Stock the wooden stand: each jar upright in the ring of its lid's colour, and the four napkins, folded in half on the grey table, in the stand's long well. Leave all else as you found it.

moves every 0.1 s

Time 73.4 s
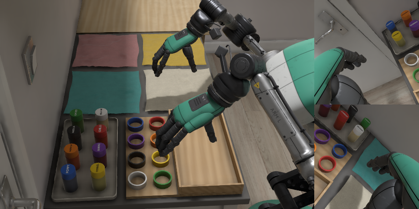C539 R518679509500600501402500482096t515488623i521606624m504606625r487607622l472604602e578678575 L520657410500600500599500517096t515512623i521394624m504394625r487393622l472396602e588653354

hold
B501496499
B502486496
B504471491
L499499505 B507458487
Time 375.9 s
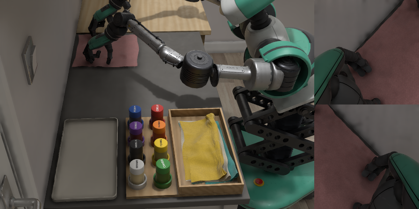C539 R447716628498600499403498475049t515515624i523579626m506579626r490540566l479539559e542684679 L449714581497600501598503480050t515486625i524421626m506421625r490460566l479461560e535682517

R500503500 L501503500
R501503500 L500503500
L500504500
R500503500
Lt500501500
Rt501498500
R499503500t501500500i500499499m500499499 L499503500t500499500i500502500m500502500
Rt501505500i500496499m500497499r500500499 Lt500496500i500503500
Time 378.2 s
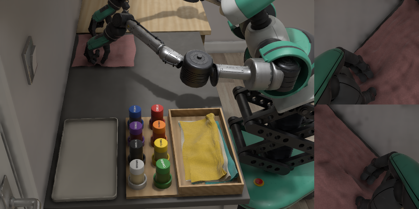C539 R446716628498600499403498475030t515526624i524571625m506571626r490540566l479539559e542684678 L448715581497600501598503480017t516467623i524435625m506434625r490459560l478460554e535683518

R501503501t501503500i500498500m500497499r500500499 L501502500t499506501i500499500m500499500r500500502l501500502
R502503501500500501500t501508498i499495499m500494498r500500497l500500498 L502502500i500498500r500501503l500500502
R503503501t501514496i499493498m500492497 L502502500r500502503
R503503501499500501500t502516496i499492498m500493498r500500497l501500497 L502502500500500501500t500504501r500501504l500501503
R502503501r500500497e503498504 L502502499t500499500i500503499m500502499r500500502
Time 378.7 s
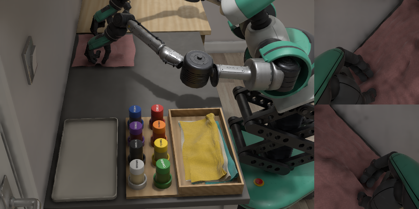C539 R447716628497600499403496475012t516536622i523563624m506563623r490540563l479539557e543684680 L449715581496600501598504480020t515468623i524434625m506433625r490461564l478460557e535683517

R502502500500500501500t501508498i500496500m500497500r500500497l501501497 L502502499t501493499i499505499m500505499r500499499l501500500
R502501500t500505499i500497500m500497500r500500497 L502502499t501488497i499508498m500508498r500500497l501499497
R503501501i500496500m499497500r500500497l500500498 L502502499500500501500
R502501501500500500500t500503499i500495499m499496499l500500498 Lt501490497i500506499m499505498r500500497
Rt500501500i500496499m500497500r500501497l500500498 Lt501496499r500500497l500500498
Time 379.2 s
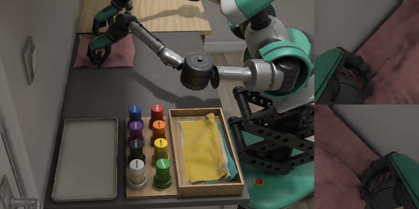C539 R448716628495600499403495475000t516545620i523560624m506558623r491540559l479540554e544684681 L449715581495600501598505480000t516456620i523440624m506441623r491460562l479460556e535683515

Rt500498502i500498500m500499501l500501498 L500501500t500501501i500503500m500501500l500500498
Rt499495502i500500501m500501501 Lt500504502m500499501r500500497l500500498
Rt499495502m500501501r499502499l500501499 Lt499505502i500501500m500499502l500499498
Rt499495502r499502500l500501501 Lt499506502i500500501m500499502r499499498
Rt500496502r499501502l500500502 Lm500499501r499498500
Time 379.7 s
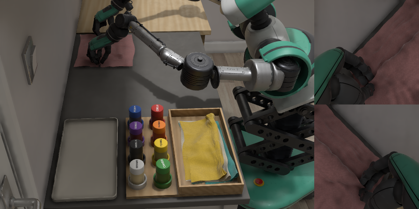C539 R448716628495600499403495475003t516541622i523559625m506558624r490542557l479541552e544684681 L449715581495600501598505480003t516459622i523441624m506441624r491460559l479459553e535683515

Rt500496502i500501501m500501501r500499503l500499503 Lt500504502l500500501
Rt500497501i501500500m500500501r500499504l501499503 Lt500501501r500499503l500501502
Rt500502499i500497499m500497499 Lt500496499i500503499m500503499r500500502
Rt501509497i499494498m500494498r500501500l501500500 Lt501490497i499506498m500506498r500499500l501500500
Rt501511496i499493498m500493497r500501497l500500498 Lt501488496i499508498m500507498r500499498l500499498
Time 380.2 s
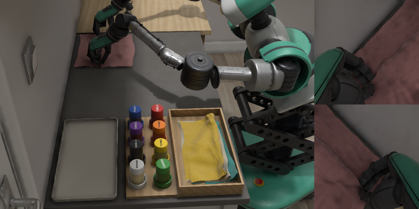C539 R448716628495600499403495475000t516542622i523557624m506556624r490541561l479540555e544684681 L450715581495600501598505480000t516458622i523442625m506443624r490459560l478460554e535683515

Li499507498r500499497
Rl500500498 Lt501492497i499507498l500499498
Rr500501498l500501498 Lm500505498r500499498
Rm499495498r500501498 Lt501491496r500499498l500500499
Li499507497l500500499
Rl500501499
Rt501509497m500495498 Li499507498
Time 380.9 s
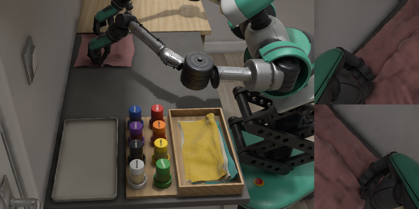C539 R448716628495600499403495475000t516544622i523556624m506555624r490543556l478542551e544684681 L449715581495600501598505480000t516455622i524443625m506445624r490457556l478458551e535683515

hold
Rr500500499
R500500500t501509496i499494498 L501500500
R500497500 L501497500
R499494500 L500493500
R499490500 L500490500
R499489500m500495498 L501489500
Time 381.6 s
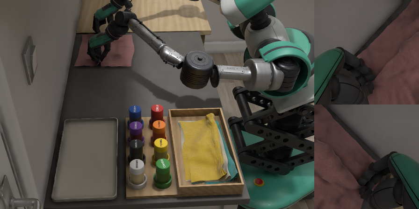C539 R448714628496600499403495475000t516544622i524556624m506555624r490543556l478542551e544683681 L450712581495600501598505480000t516456622i524444625m506445624r490457556l478458551e535682516

R500489499 L501489500e501491502
R500490499 L500490500
R499491500 L500490500
R499493500 L501492500
R499494500 L500493500
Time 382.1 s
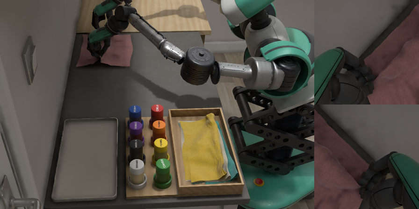C539 R447709628496600499403495475000t516544622i524556624m506555624r490543556l478542551e543681680 L450707581495600501598505480000t516456622i524444625m506445624r490457556l478458551e536679517

R500496500
hold
hold
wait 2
R501496500 L501496500
R501493500 L501493500
